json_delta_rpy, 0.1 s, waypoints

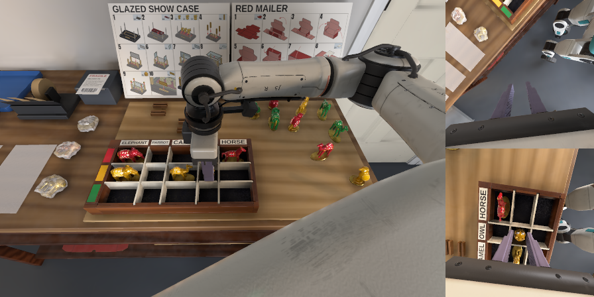R 406 -120 63, 0 0 -100, -91 42 0, 34. L 329 381 241, 0 0 -100, -88 -48 0, 32. Base. Head -25 53. Camera 137 -32 519, 55 -26 -80, -42 -91 0

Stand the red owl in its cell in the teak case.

{"right": {"position": {"x": 0.9, "y": -1.5, "z": 18.0}, "rotation": {"roll": 0.0, "pitch": 0.0, "yaw": 0.4}}, "left": {"grip": 0.26}, "head": {"pan": 0.2, "tilt": 0.0}}
